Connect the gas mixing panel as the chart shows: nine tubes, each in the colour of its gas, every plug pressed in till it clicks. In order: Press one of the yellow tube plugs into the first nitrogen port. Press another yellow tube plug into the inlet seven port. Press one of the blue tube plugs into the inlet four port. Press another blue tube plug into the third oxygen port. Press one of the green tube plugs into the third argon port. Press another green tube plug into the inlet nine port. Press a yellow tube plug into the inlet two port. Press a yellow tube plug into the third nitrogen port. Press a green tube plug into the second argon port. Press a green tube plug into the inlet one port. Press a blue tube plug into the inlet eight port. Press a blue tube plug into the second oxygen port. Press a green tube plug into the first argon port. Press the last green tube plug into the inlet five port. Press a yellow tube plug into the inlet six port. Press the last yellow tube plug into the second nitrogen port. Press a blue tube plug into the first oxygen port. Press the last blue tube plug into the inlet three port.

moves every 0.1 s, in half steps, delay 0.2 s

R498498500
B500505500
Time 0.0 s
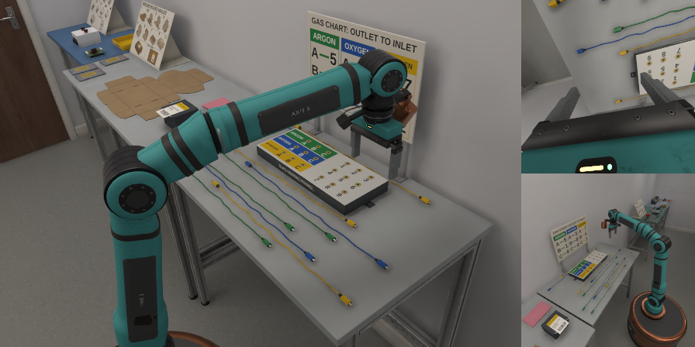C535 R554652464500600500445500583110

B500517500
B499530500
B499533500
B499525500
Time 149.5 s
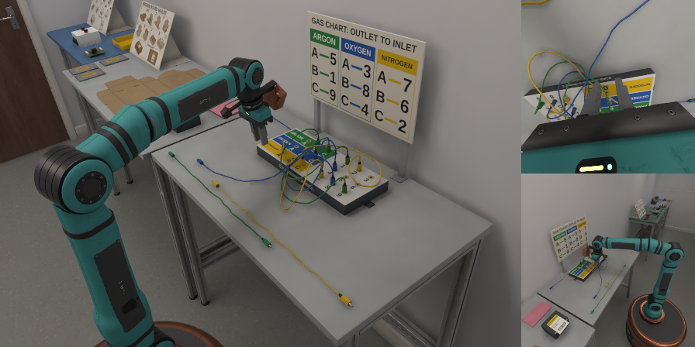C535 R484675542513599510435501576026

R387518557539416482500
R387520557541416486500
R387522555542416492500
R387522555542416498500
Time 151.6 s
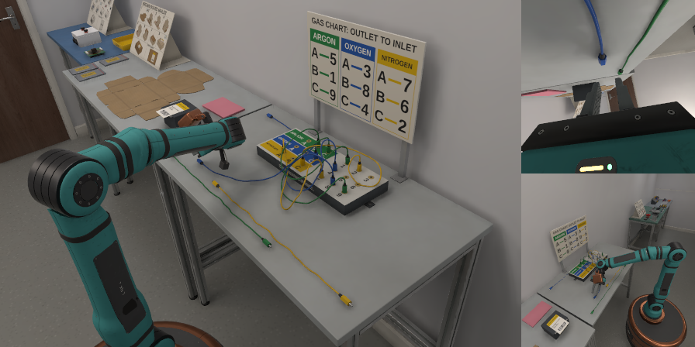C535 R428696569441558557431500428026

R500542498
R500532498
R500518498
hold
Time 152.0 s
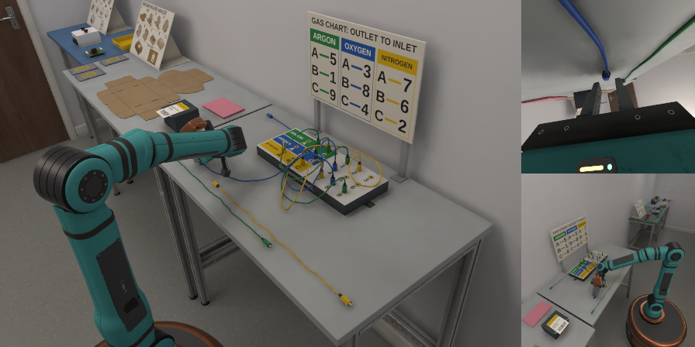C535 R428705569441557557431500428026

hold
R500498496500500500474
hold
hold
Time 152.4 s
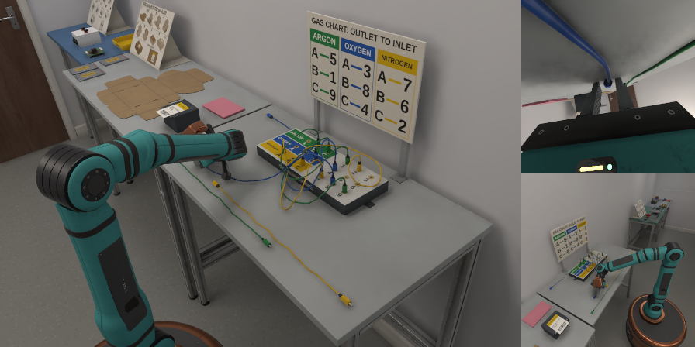C535 R428707569441557557431500428026

R498498498
hold
hold
hold
R500468498498498498500
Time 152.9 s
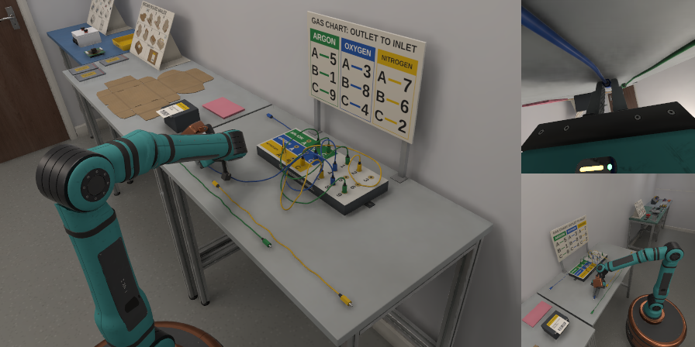C535 R428707569441557557431500428013

R502436498494496494500
R510406497489492489500
R524396497485486483500
R556402495478480473500
R590414493472474464500
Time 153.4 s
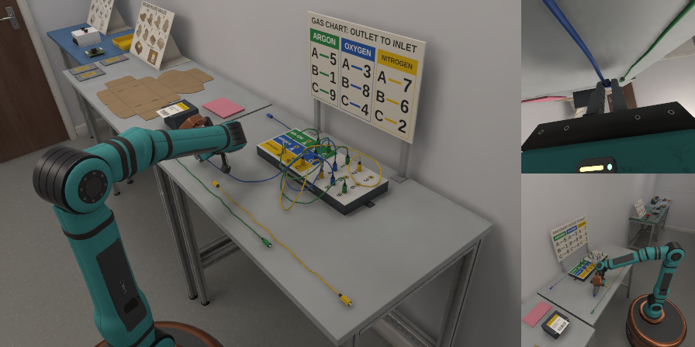C535 R429699569442561554432500427013

R616428489467470456500
R630438489467468450500
R634446488469468448500
R635450486471468446500
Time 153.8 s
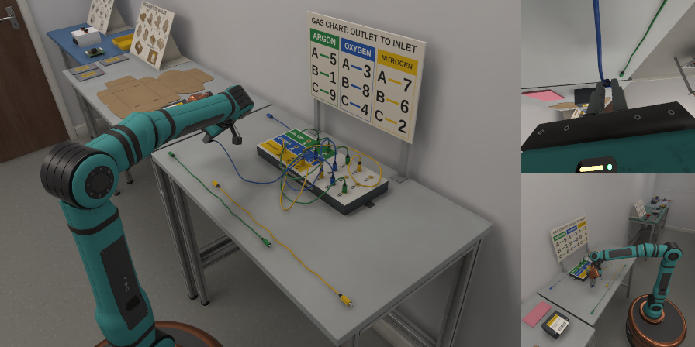C535 R441685568448577537443500418013

R635456486473468443500
R635464486475468443500
R638474488479468441500
R638482488481468441500
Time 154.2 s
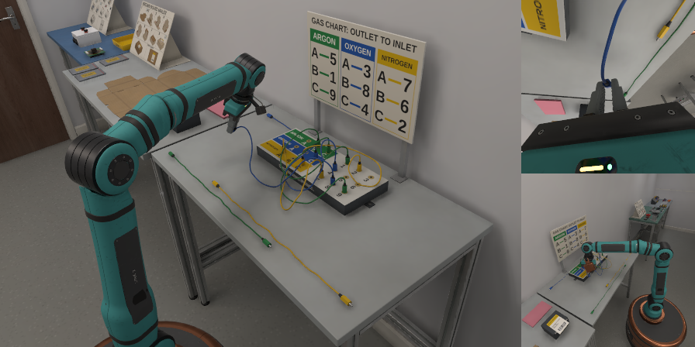C535 R463676566469594514459501409013

R638490488484468439500
R637496486486468439500
R638502488490466438500
R638508488492466438500
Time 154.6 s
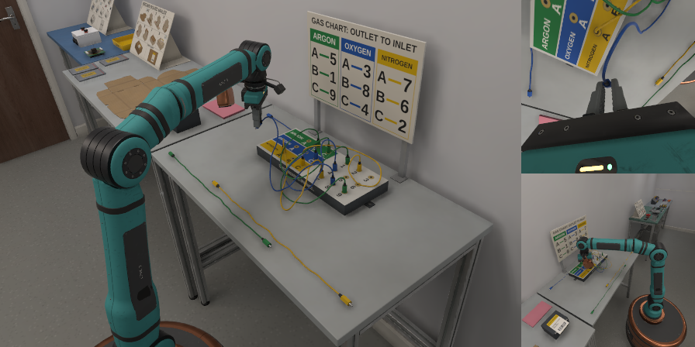C535 R486673565500600500476500403013

R628526489496468438500
R612548490499470442500
R576570492499474452500
R542584496500480466500
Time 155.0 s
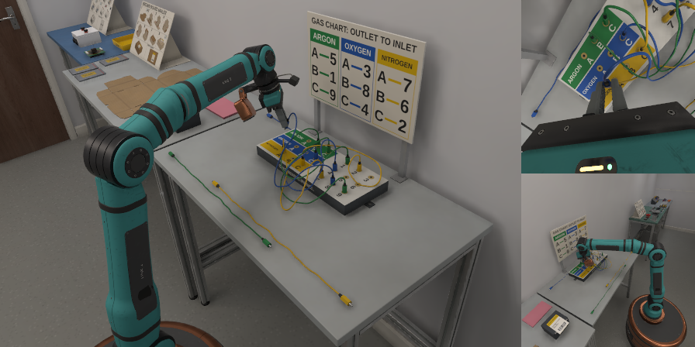C535 R508675563534594499495500400013

R516578497501486478500
R504564498501492486500
R500538496502496492500
R498518496
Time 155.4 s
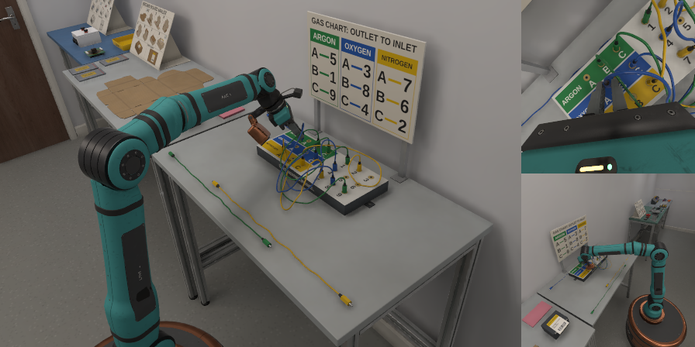C535 R518687562554584504507500400013

hold
R498500498
hold
hold
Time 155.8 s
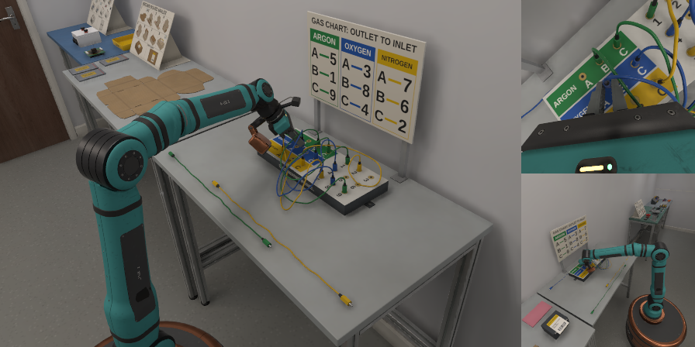C535 R518692562557582505509500400013

R504504492
R507508486
R513508477
R515504475
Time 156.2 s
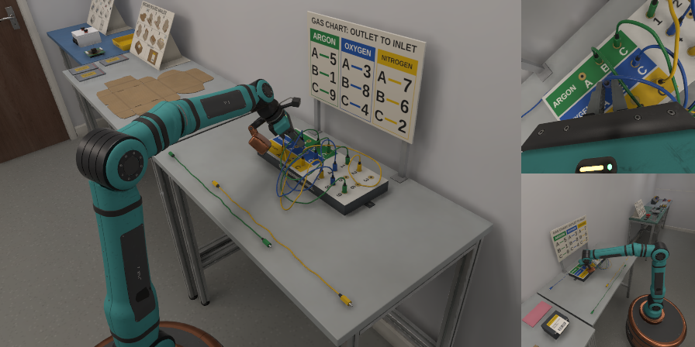C535 R519693562557582505509500400013

R511506479
R505512488
R502518496
R500520498
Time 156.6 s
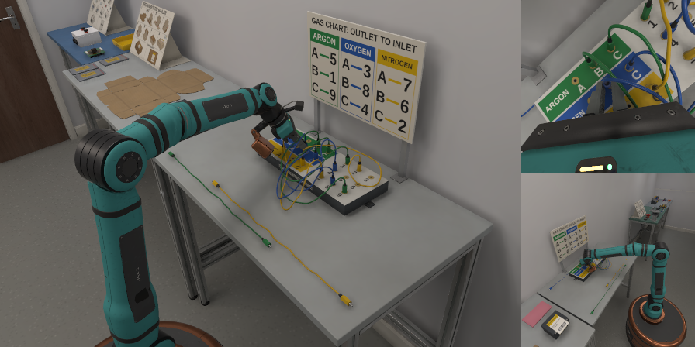C535 R521695559557582505509500400013

R500522498
R500524498
hold
R500516500
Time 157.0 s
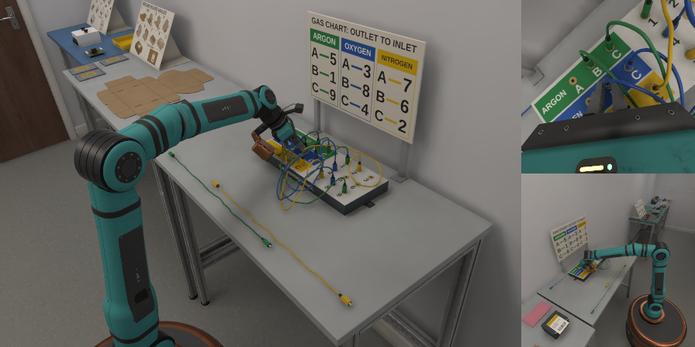C535 R521696558558581505509500400013

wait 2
R500504498
R500496498
hold
R500494498
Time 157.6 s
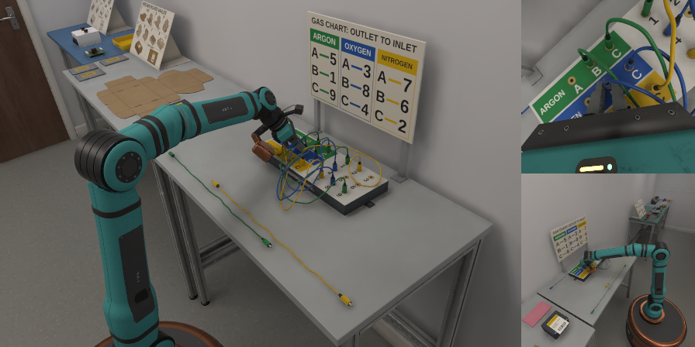C535 R521697558558581505509500400013

hold
hold
R498494498500500500513
hold
hold
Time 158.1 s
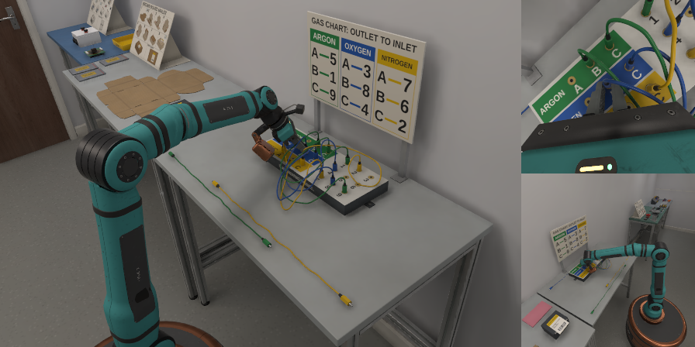C535 R521697558557582505509500400013

R500498498
R500482498
R500454498500502504500
R496422498500506508500
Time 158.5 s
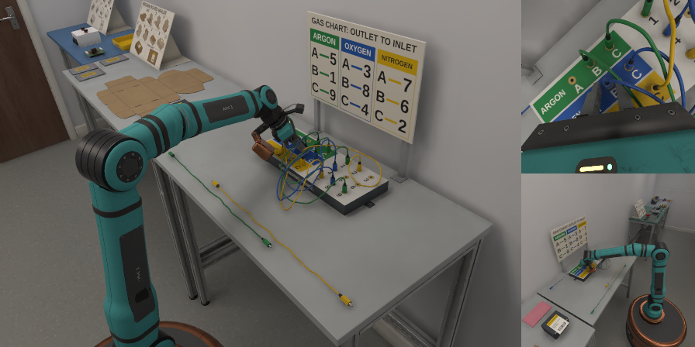C535 R521697559557582505509500400026

R490398499501508514500
R464400504499514522500
R429414512500522532500
R389440520500528540500
